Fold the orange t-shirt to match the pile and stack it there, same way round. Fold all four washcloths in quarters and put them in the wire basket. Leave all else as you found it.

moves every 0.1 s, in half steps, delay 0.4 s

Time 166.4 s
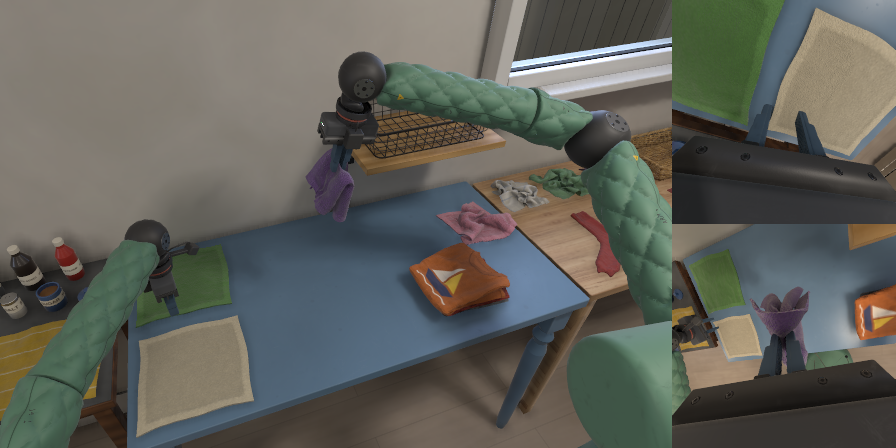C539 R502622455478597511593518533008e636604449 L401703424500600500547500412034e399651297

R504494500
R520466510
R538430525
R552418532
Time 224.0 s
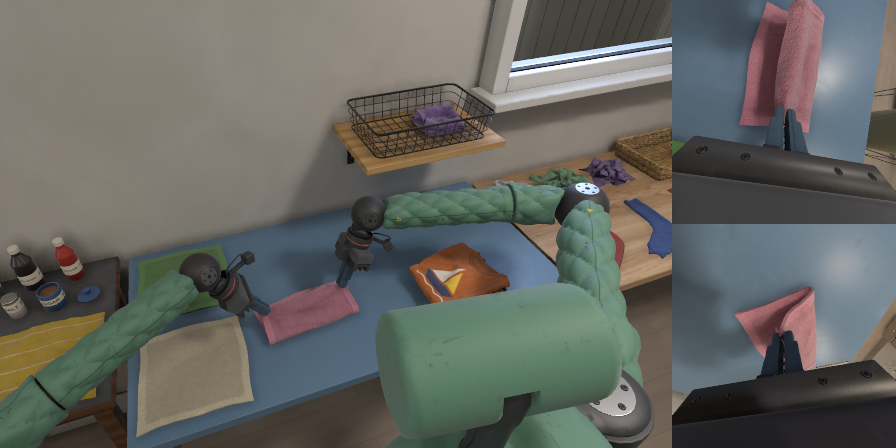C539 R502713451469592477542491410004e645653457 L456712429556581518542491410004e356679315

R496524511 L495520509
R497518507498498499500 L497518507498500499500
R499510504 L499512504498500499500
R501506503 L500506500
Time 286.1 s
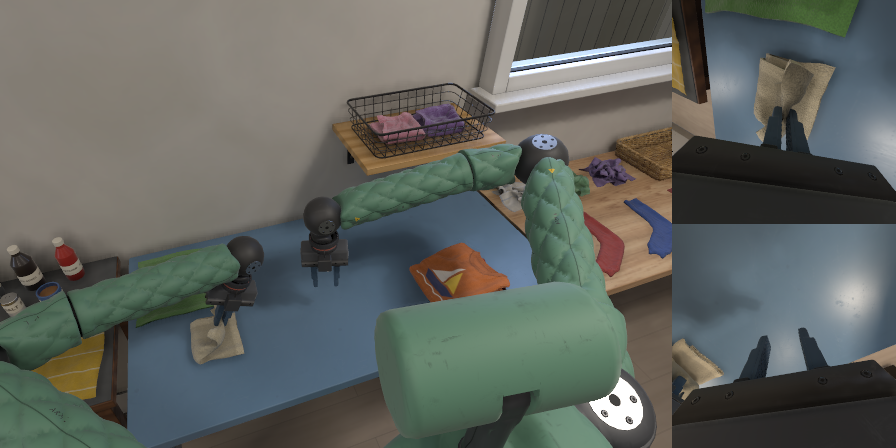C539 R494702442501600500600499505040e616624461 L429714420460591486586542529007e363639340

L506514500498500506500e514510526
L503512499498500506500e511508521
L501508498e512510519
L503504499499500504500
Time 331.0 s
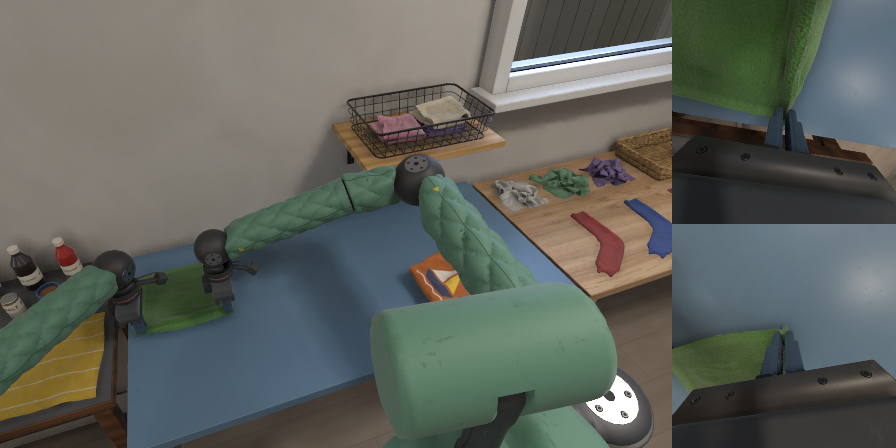C539 R429723438500600500532500405005e550633456 L377723421500600501532501405005e351650299

R523494451e491492495 L523496451
R523496451e491500497 L523496451
R523498449 L523496451
R523496451 L523494451
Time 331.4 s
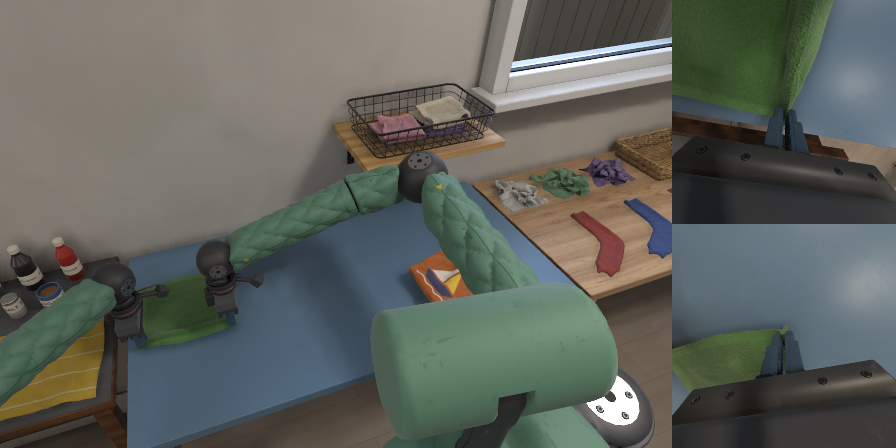C539 R433723427500600499532500405005e551631457 L381723411500600501532501405005e350650290

R523498451 L523498449
R521498450 L521496450
R520498452 L521496455
R518498458 L519498460
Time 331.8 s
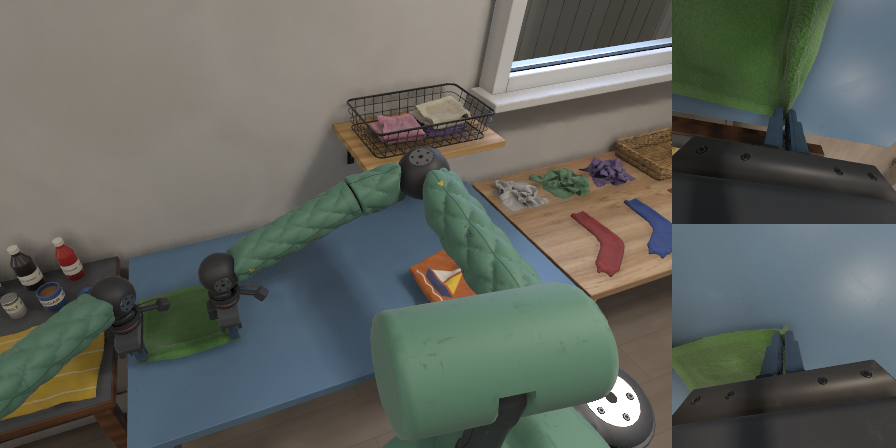C539 R436722418500600499532500405005e551628456 L385723402500600501532501405005e349650281

R517498466 L518500464
R516500470 L514502469
R512500474 L512502474
R510500478 L510500478
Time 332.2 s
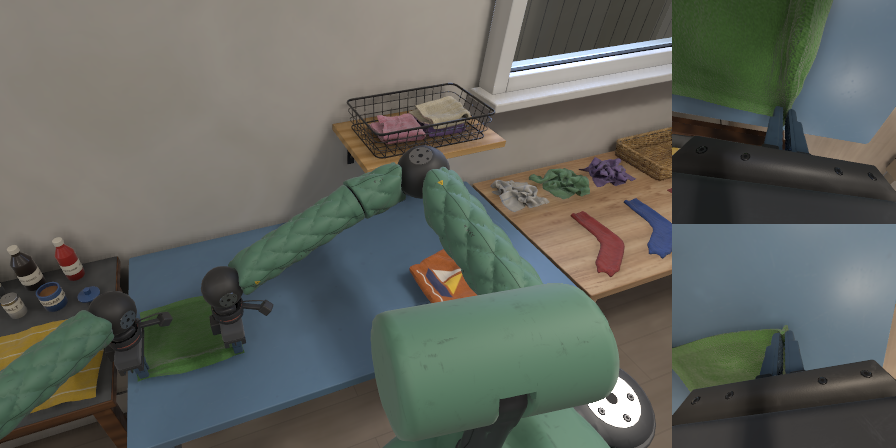C539 R441723407500600499532500405005e551627456 L390723390500600501532501405005e350651272

R509500482 L509498482
R507498488 L509498488
R505498493 L507498494
R503498497
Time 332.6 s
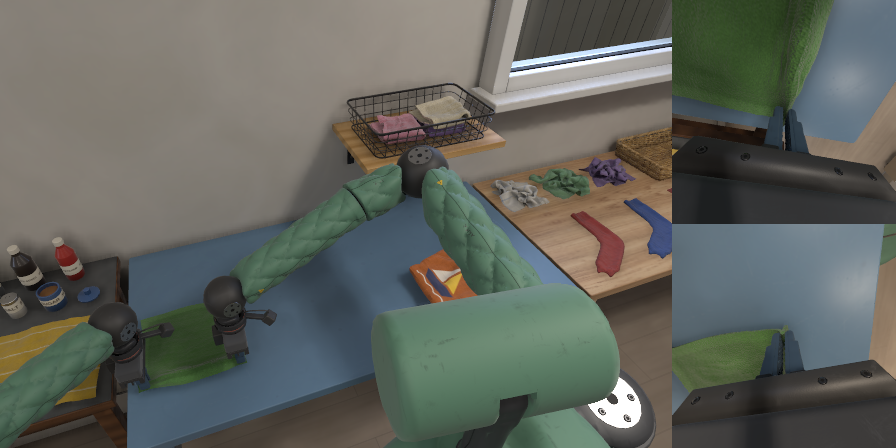C539 R443723401500600499532499405005e550627455 L392723384500600501532501405005e350652266

hold
hold
R503496499 L503494499
R503494499e494500498 L503492499
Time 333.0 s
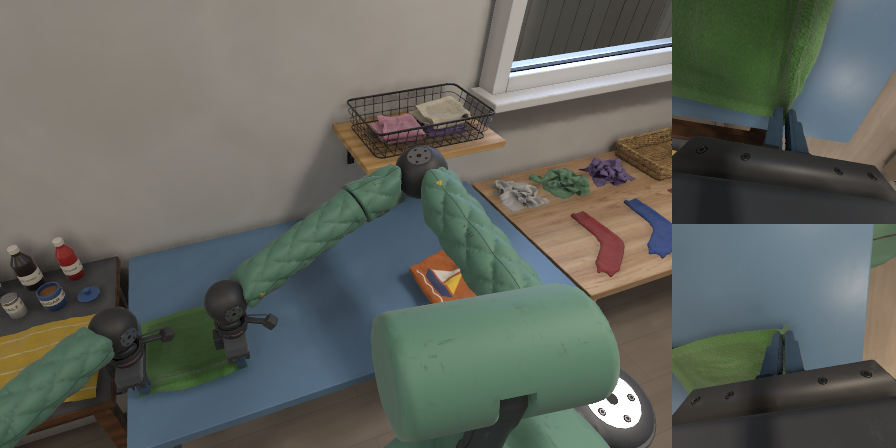C539 R444723399500600499532499405005e550627455 L393724382500600501532501405005e351652264

R503490499e494500498 L503490499498500499500e498492512
R503486499498500499500e496504499 L501486498496500499500
R502482501496500499500 L501482503496500500500
R501480503494500498500 L501480503494500500500
R500476504494500498500 L500474504494500498500
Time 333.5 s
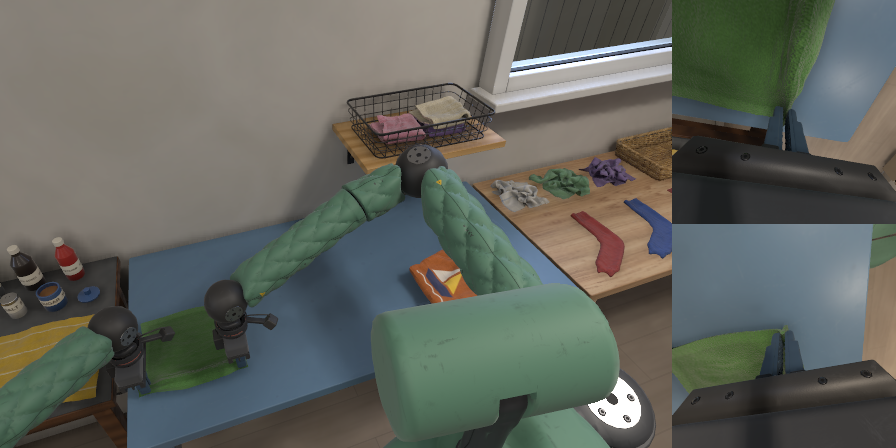C539 R444723399500600499532499405005e550626455 L393723382500600500532500405005e351652264

R500474506494500498500 L500472506494500498500
R498470510493500497500 L498470510493500497500
R497470514493500497500 L497470514493500497500
R496472518493500497500 L496470516493500497500
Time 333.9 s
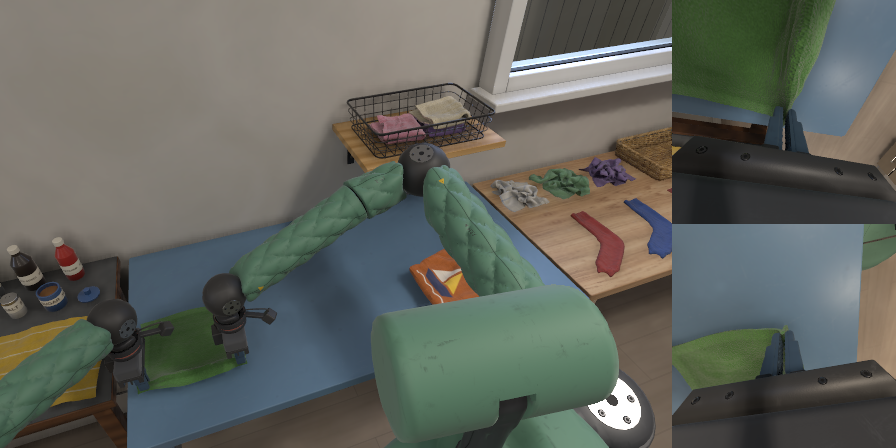C539 R444720399501600496532496405005e551625455 L393720383501600497532496405005e350651266

R495472519491500497500 L496472518492500499500
R494474521490500498500 L494474521492500499500
R493476525492500499500 L495476524493500497500
R494478528493500497500 L492478527493500497500
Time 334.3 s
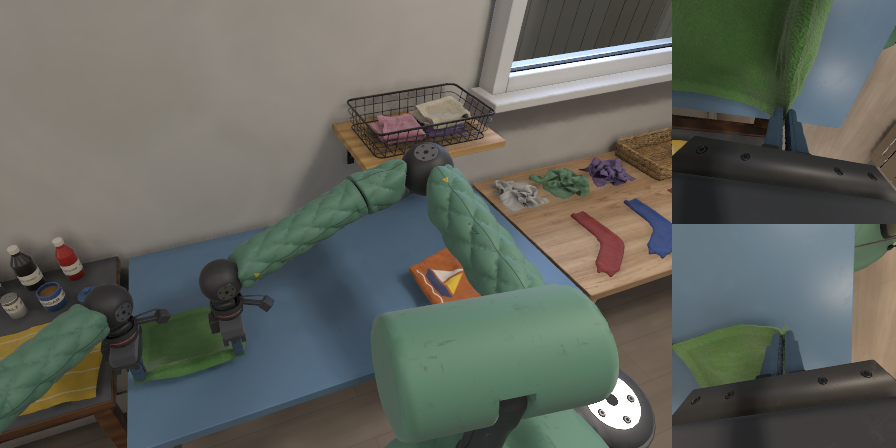C539 R443714402503600491532491406005e553625456 L392714385503600492532491406005e350649270

R491480529493500497500 L492480527491500497500e499488549
R491484531493500497500 L491482529493500497500
R492486533493500497500 L491484531493500497500
R492490533493500497500 L491490531492500499500
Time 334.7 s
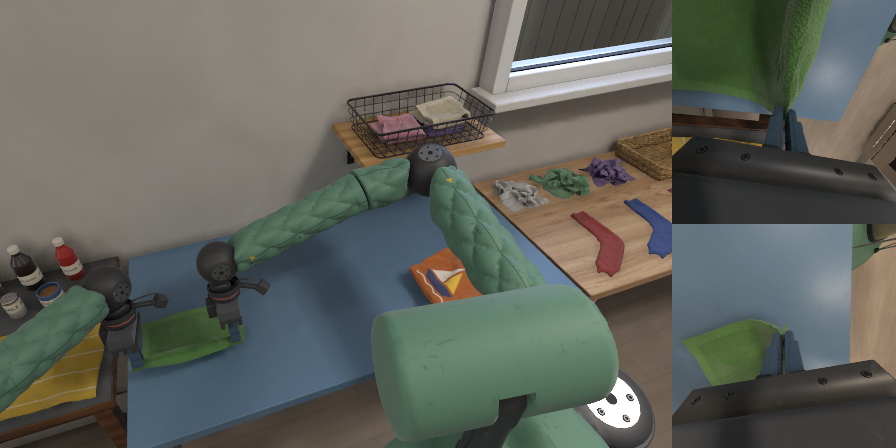C539 R441709407505599484532484407005e555627457 L390710390505599486532485406005e350648277

R490492533493500497500 L491492531492500499500
R489496534493500497500 L492494533493500497500
R489498534493500497500 L492498533493500497500
R490500533493500497500 L491502531493500497500
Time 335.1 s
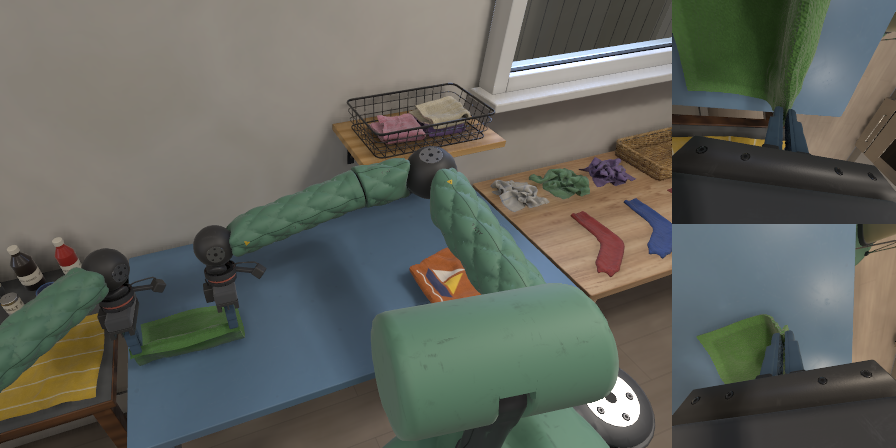C539 R439706414507597479532477408005e556629458 L388707397507598480531478408005e350646285

R490504533492500499500e482524497 L491504531492500499500
R493506531492500499500 L491504531492500499495
R493508531493500497500 L493506531493500497500e508502554
R491512529493500497500 L491512529493500497500e508502552
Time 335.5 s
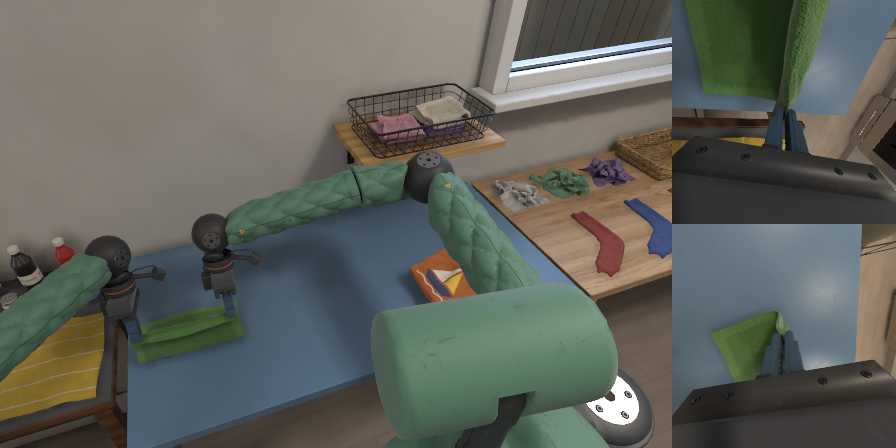C539 R436706422509596473531471409005e555632458 L385707404509596474531472409005e350645294

R490516526493500497500 L493514525493500497500
R493518525493500497500 L494516523493500497500
R495518524493500497500 L494518521492500499500
R496520522493502497500 L495522519492500499500
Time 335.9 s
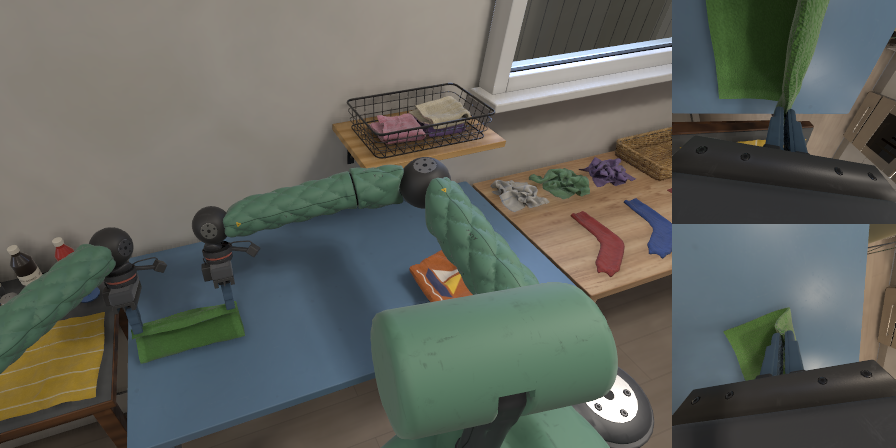C539 R434708428511594468530466411005e553636458 L383708410511594469530467411004e351645304

R497524518493500497500 L496522518493500497500
R497524514494500498500 L497522514493500497500
R497522509494500500500 L498520510493500497500
R500520506494500500500 L500520506492500499500
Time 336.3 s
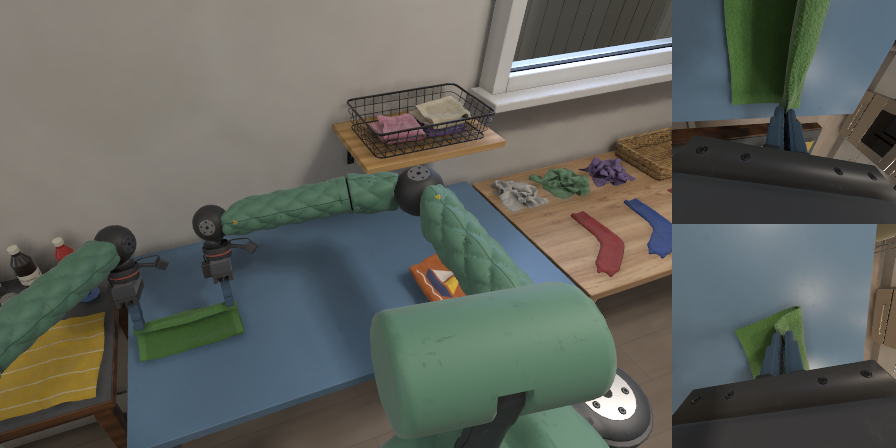C539 R432713434513591461529459414005e551641458 L381713416513592462529460413004e353646311

R500516504494500498500 L501518503494500500500
R501514503494500498500 L501514503496500499500
R501514503496500499500 L502510501496500499500e507510526
R502510501498500499500 L502508501496500499500e509506529
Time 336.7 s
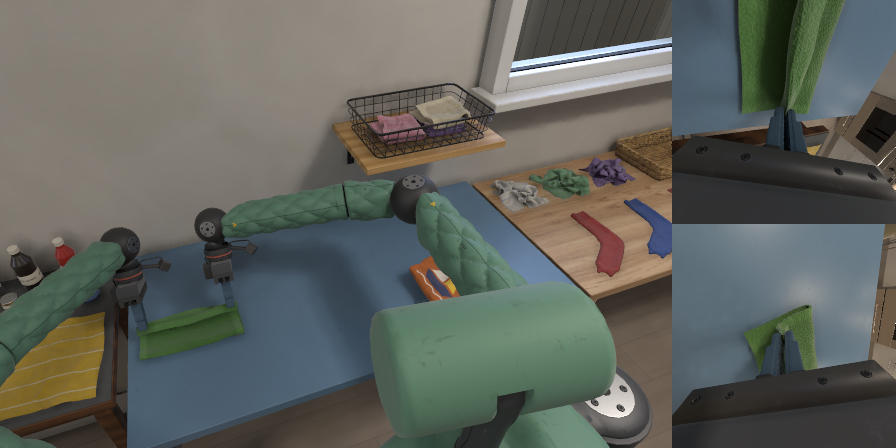C539 R431719437514589456529454416005e549647457 L380719419515589457529455415004e354648318

R502504501498500499500 L503506499496500499500
R503504499 L503504499
R502500501
hold
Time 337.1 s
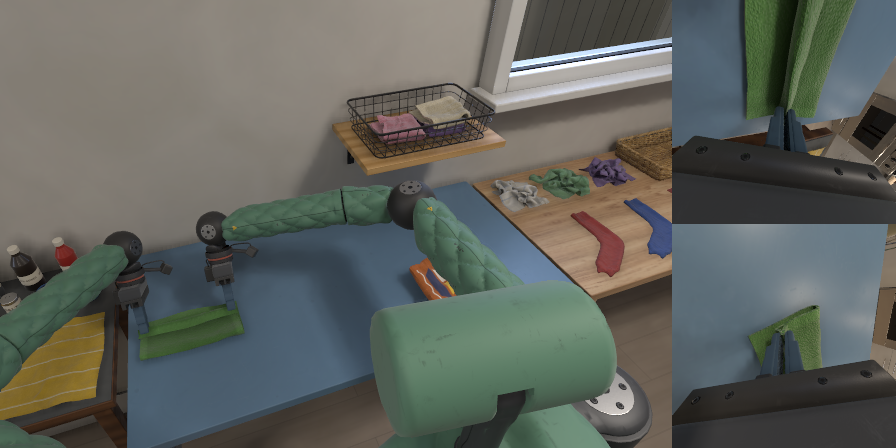C539 R431722438516587453528451417005e548651457 L380722420516588454528452417004e355650320

R503498499
hold
hold
R502494501500500500507 L502496501500500500510
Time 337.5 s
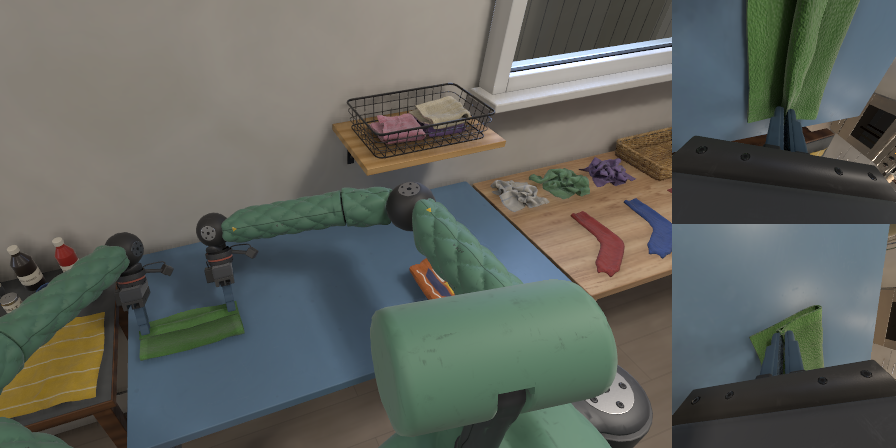C539 R430723438516587453528450418005e547652457 L380724420516587453528451418004e355650322

R501492503500500500517 L501494503500500500518
R500490506 L500490506
R498490510 L498488510
R502492507 L500490506
R503494503 L501494503
R499496508 L499496508
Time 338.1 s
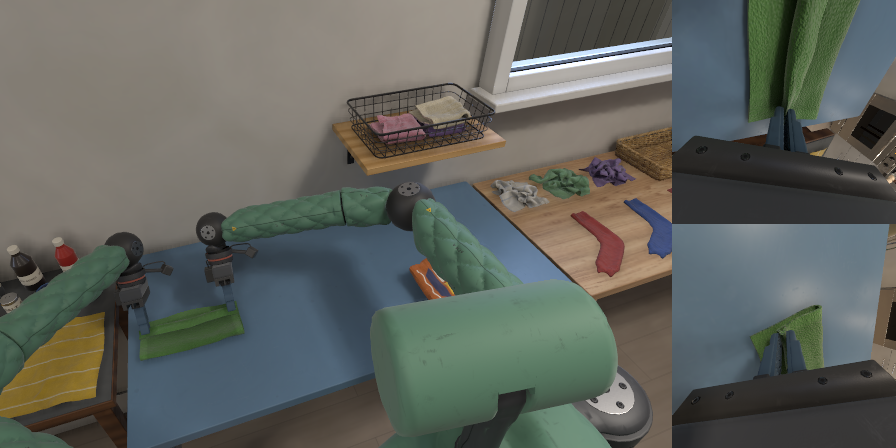C539 R430723439516587453528450418020e547652457 L380723420516587454528451417006e355650322

R496496516500500500503 L496496516500500500503
R494498521 L496498522
R494498521500500500504 L496498522500500500504
R495498519 L495496519
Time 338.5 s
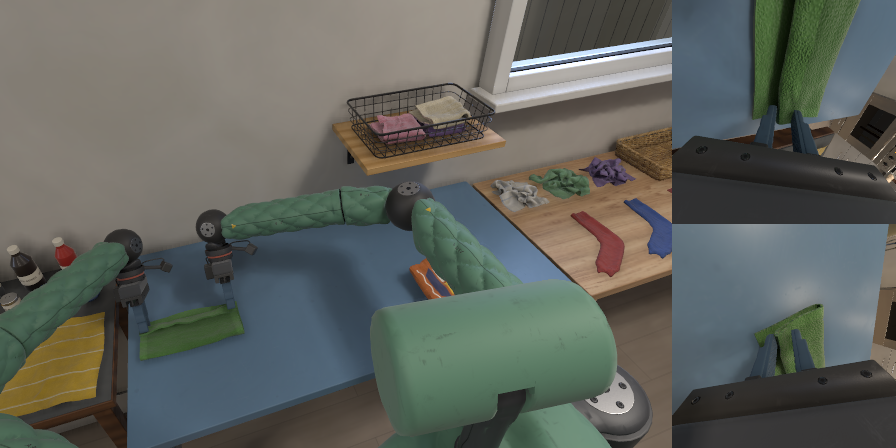C539 R430722440516587453528450418022e547651457 L379722422516587453528451418022e356650323

R496496516 L496494518
R498492512 L498490512
R498484510 L498482510
R498474512 L498472512
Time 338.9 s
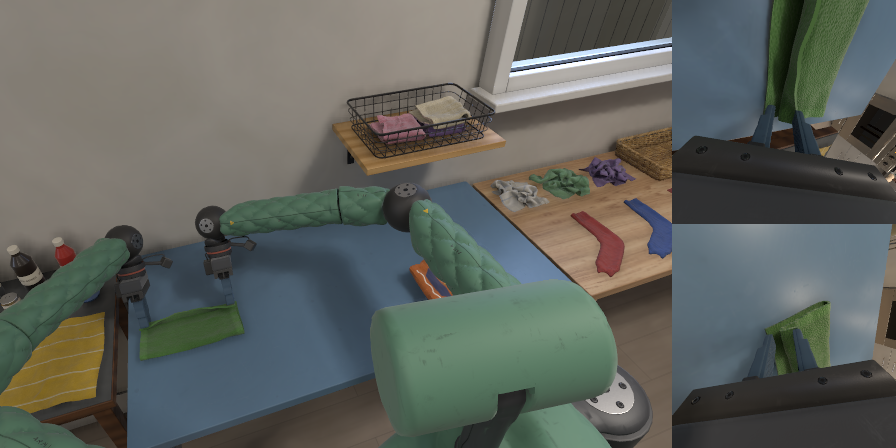C539 R429722444516587453528450418026e545652456 L378723426516587453528451418026e357650327

R499464515499498502504e479506492 L498466512499498502504e511490528
R507458509502490505500e485490494 L497468507500488504500
R518458503504482506507e497480497 L500472500504478508505
R532456499507474509500e509478503 L503476493505470508500
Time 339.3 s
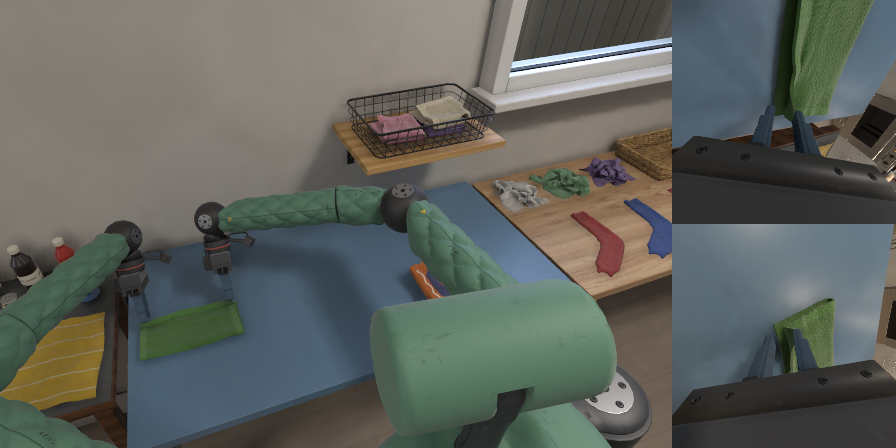C539 R427721448516586453528450418026e543651455 L376721429517587453528450418026e358650330

R548460498507470511500e528484510 L502480488505466508500
R556464497507470511500e536482513 L503480486503464510500
R561472497507470511503 L504482484503464510504
R558480498507470511500 L504488482505466510500
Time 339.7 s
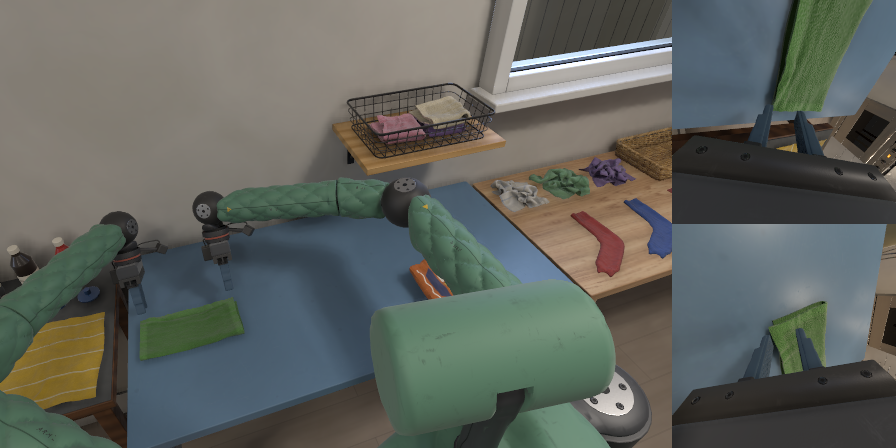C539 R428713450517588455535452419033e544647456 L376715431518588455536452420031e358647330

R554486499505470510500 L506490483505466508500
R553488496505468510500 L504492482505464508500
R555490497507468511500 L506494485505464510500e495498479
R555490497507470511500 L507496486505464510500
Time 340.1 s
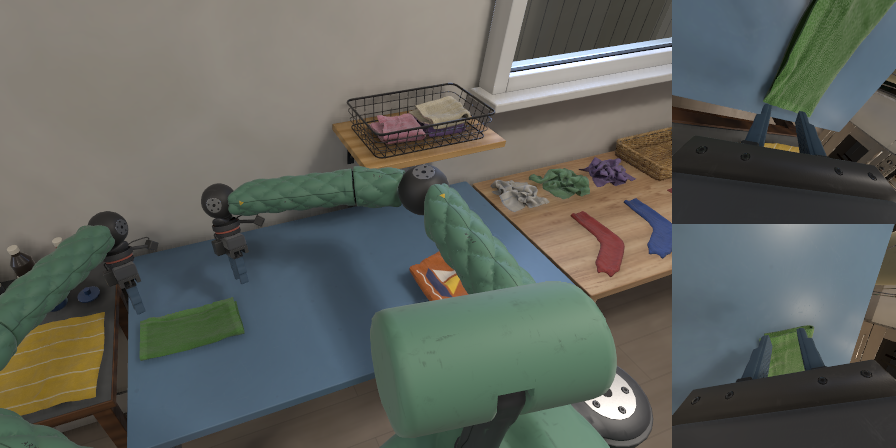C539 R439707450519591464555460427036e555641459 L376712429522590463559458431035e356646322

R554490499507470511500 L509496486504466508503
R556490499507470511500e544494508 L508496484505466508500
R555492497507470511503 L510498485505466510500
R557492496507470511500 L509500482505464510500
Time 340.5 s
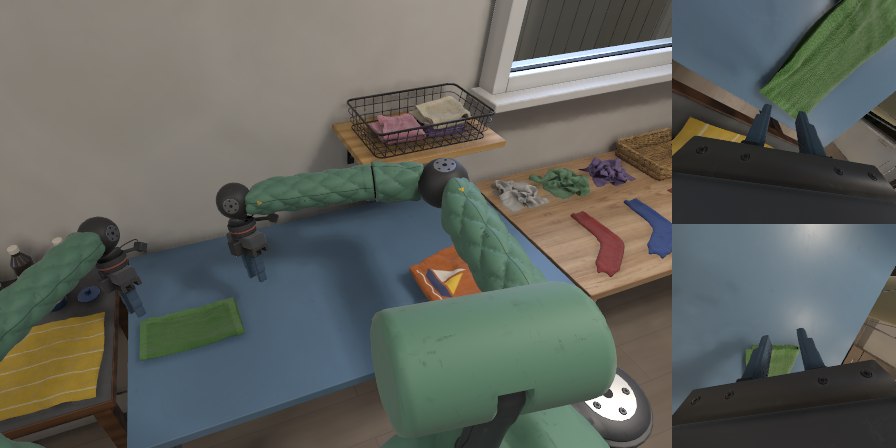C539 R450705449519594473574468441036e567638462 L376711425524593473577465447035e353645314

R558494498507468511500 L510502485504464508500
R556494497507470511500 L510502485504466508500
R556494497507470509500 L510502485505466510500
R561494497507470509500 L507504486505466510503e498496482
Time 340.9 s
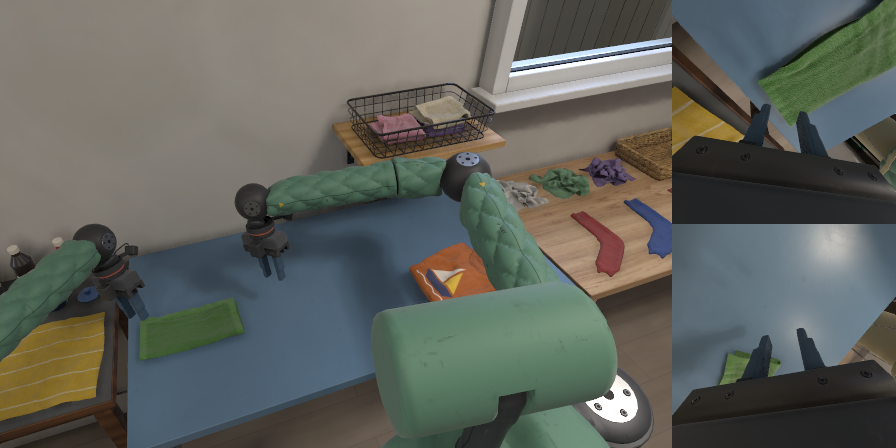C539 R460703449516597480586476455036e579636464 L378711423523595481589471465038e352644306

R561494497505470510500 L509504486505466508500
R556496497505472510500 L508504490505468508500
R555496497505472510500e556502497 L505510491504468508500
R546496496505476508500e550502497 L505514493504472508500
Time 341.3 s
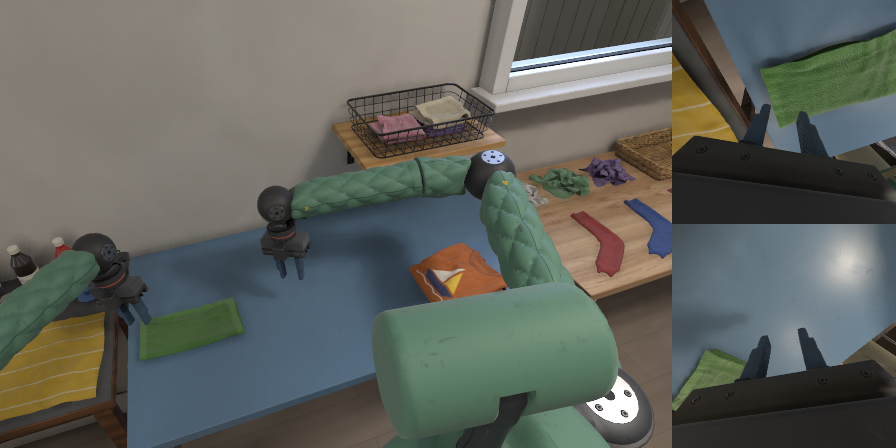C539 R473702448511599490597487478039e593636465 L380712419520598491598480492038e351645299

R539496498504480506500 L505516493502478507500
R535500498502484505500 L504516495502482505500
R529498498502488505500 L503510497503486503500
R520498499503492503500 L503506497501490503500
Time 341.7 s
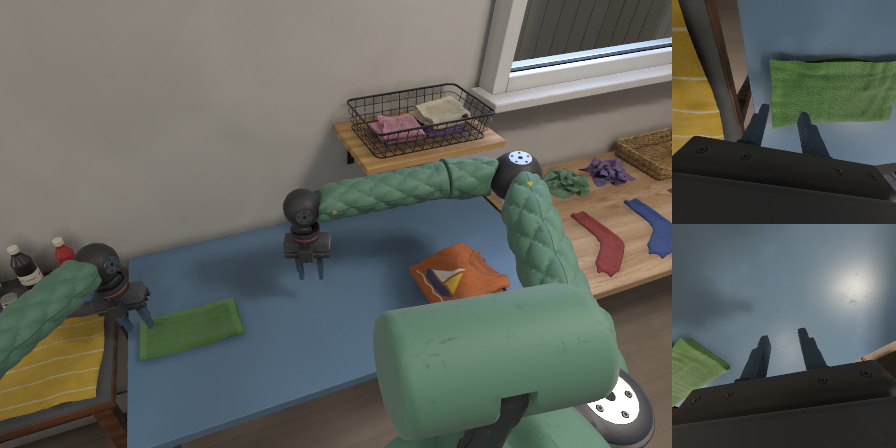C539 R486702448505600496600495499039e608636464 L381714417515599499598486516041e350645293

R511496498 L503502499
R507496498500498500500 L503500499499498502500
hold
hold
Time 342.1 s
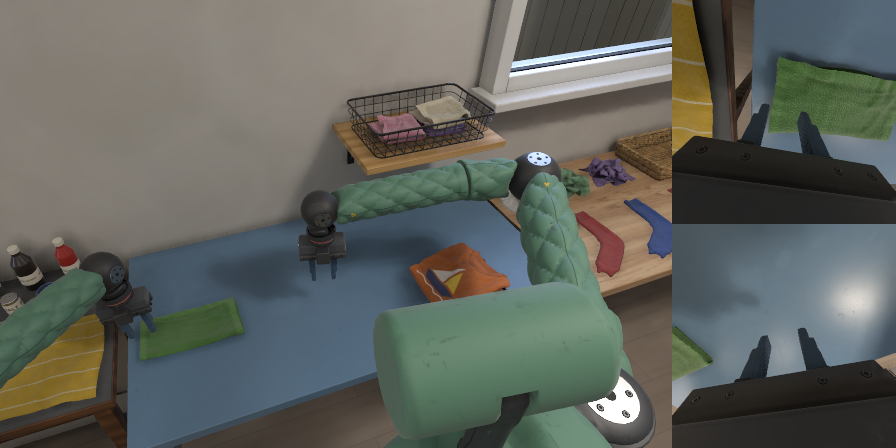C539 R493702447501600499599499511039e617636463 L381718416511599503595489530041e350645291

hold
L502504501
L503518503
L502528505
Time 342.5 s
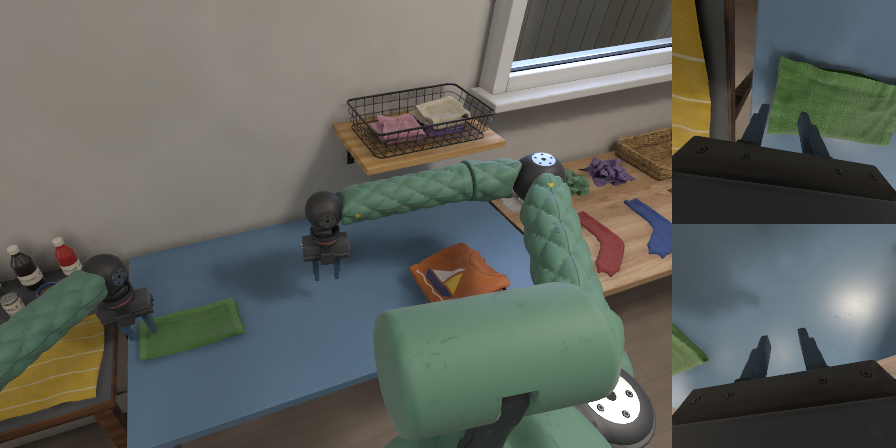C539 R494702447500600500599500514039e619636463 L381719416510600503594490532041e350646291

L502530505
L503524503
L504514501
L502506501
L503504499500500500497
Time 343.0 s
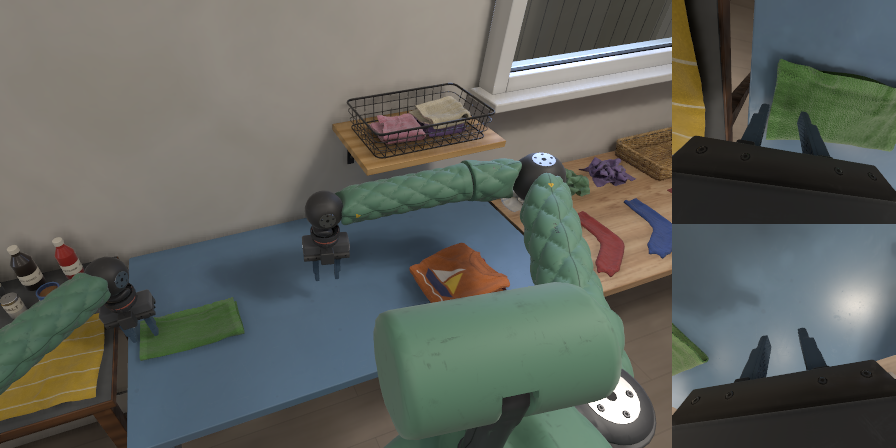C539 R494702447500600500599500513039e619636463 L381722417510599502594490532041e350647293

L503502499500500500509
L503502499
L503502499
L503502499
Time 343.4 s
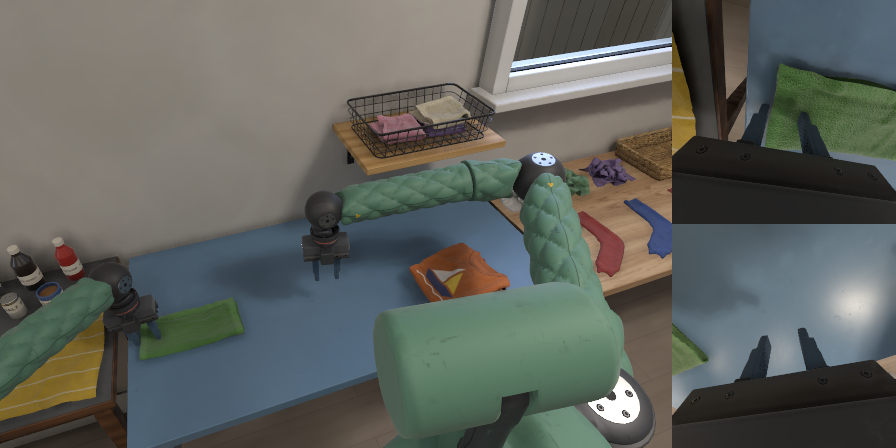C539 R494702447500600499599500513039e619636463 L381727417510599503594490532041e350648294

L504502500500500500496
L506502500
L506504500499500502490
L508504501
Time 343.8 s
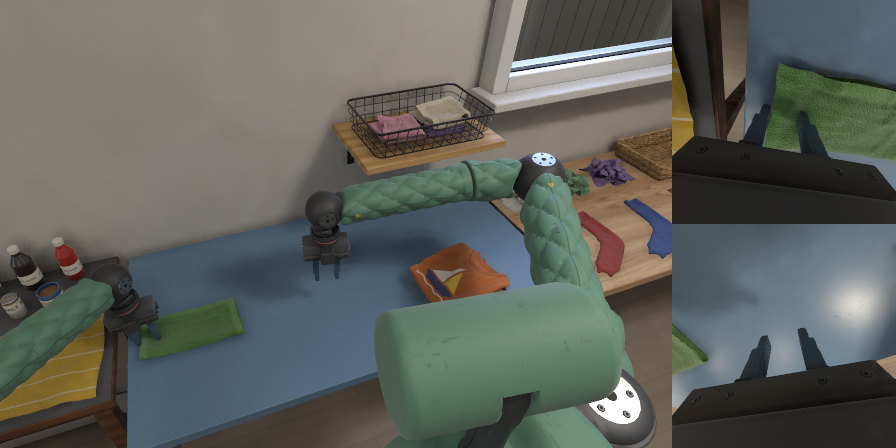C539 R494702447500600500599500513039e619636463 L382727417510599503594489532038e350649294

L506502500500500500490
L506502500500500500490
L504504500499500502497
L506502500
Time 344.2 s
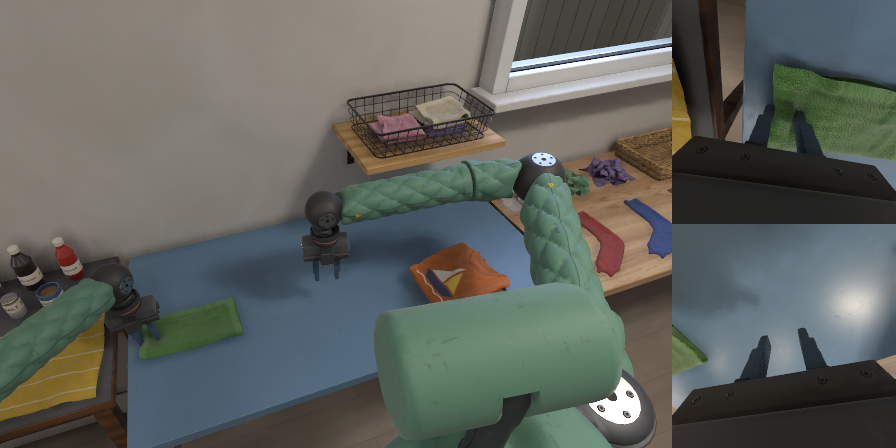C539 R494702447500600500599500513039e619637463 L382727418510599503594490532029e350649294

L506502500499500502493
L508504501
L506502500500500500496
L507502498
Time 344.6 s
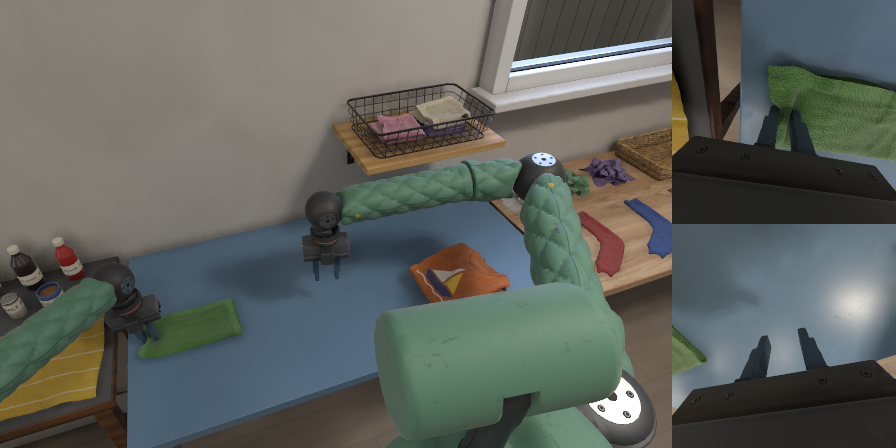C539 R494702447500600499599500513039e619637463 L383727418510599503594489532017e350649295

L505502498500500500495
L504502500500500500495
hold
hold
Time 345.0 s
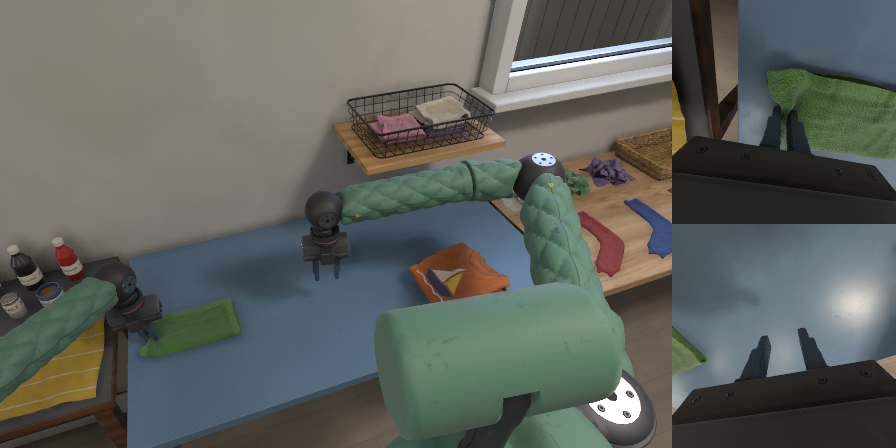C539 R494702447500600499599500513039e619637463 L384727418510599503594489532009e350649295

hold
hold
hold
L505504498
hold
L504502500
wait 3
L503498499
L503498499499500502500
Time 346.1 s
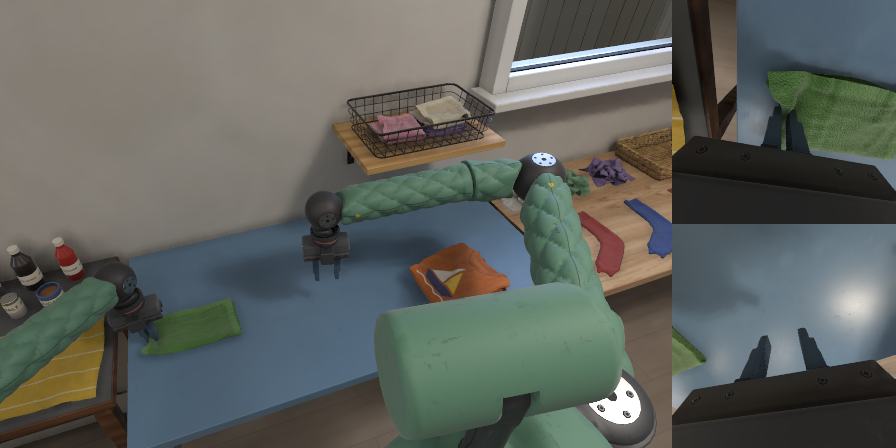C539 R494702447500600499599500513039e619636463 L384727418510599503594489532007e350649295

L503496497499500504500
L505490498499500504500
L504484500498500506500
L506478500498500506500
L508472501497500507500
L508470501497500507500
L511468504497500509500
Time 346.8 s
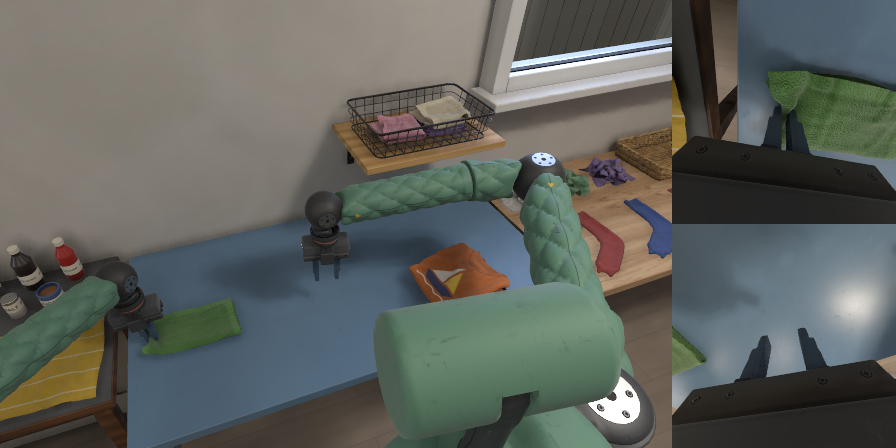C539 R494702447500600499599500513039e619636463 L384726418509600503594491532007e350648295

L516466504497500509500
L521464508497500509500
L523466506496500511500
L525470507496500511500e506482536
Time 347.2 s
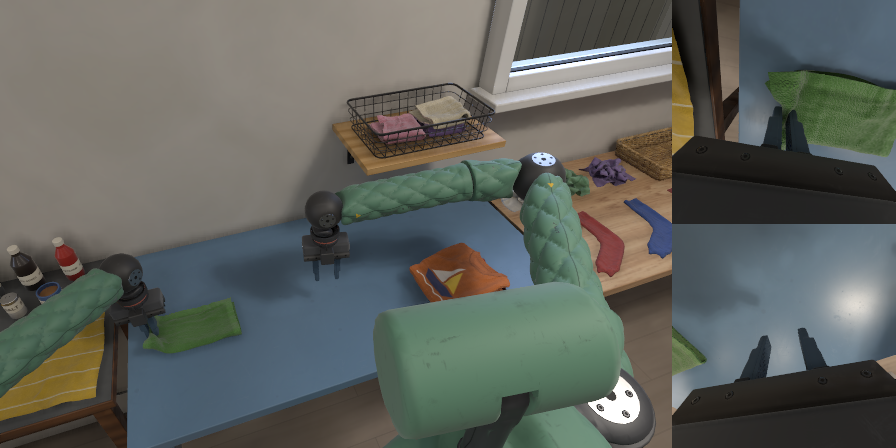C539 R494702447500600499599500513039e619636463 L385722419504600501595495532007e350646297

L526470510496500511500e507480539
L528474510497500509500e508484541
L530476511497500509500
L534478513496500511500
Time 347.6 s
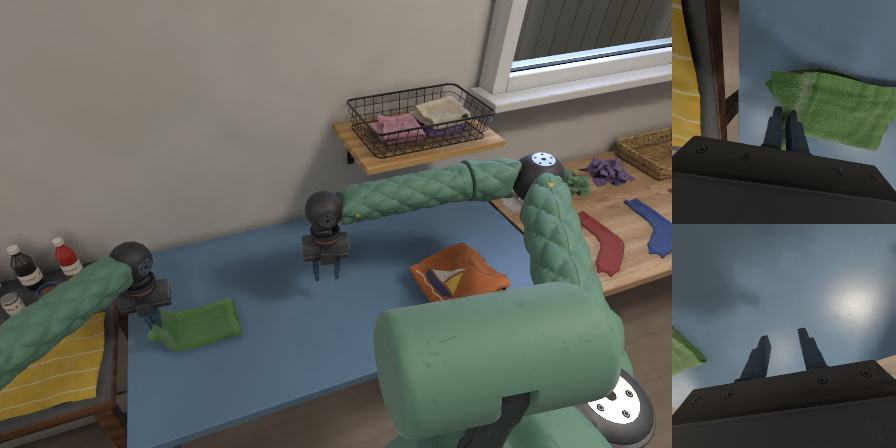C539 R494702447500600499599500513039e619636463 L389715420497600498595504532007e351644302

L534482511496500511500
L536484511496500511500
L536486513498500510500
L537488514498500510500
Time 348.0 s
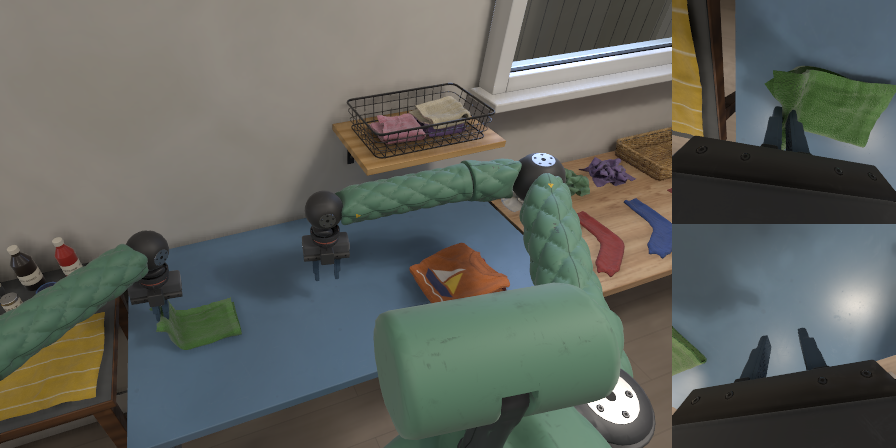C539 R494702447500600499599500513039e619637463 L394710422490599496594511532007e353639308

L538492512496500511500
L538496512496500511500e519488558
L536498513497500509500
L536500513497500509500
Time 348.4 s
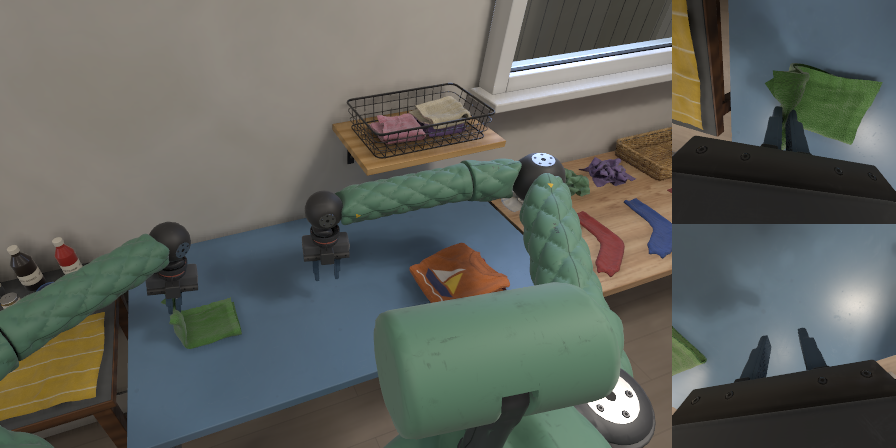C539 R494702447500600499599500513039e619637463 L401707425482598493593519531007e355637316

L536506511497500509500
L534508511496500511500
L534508513496500511500
L532510512497500509500
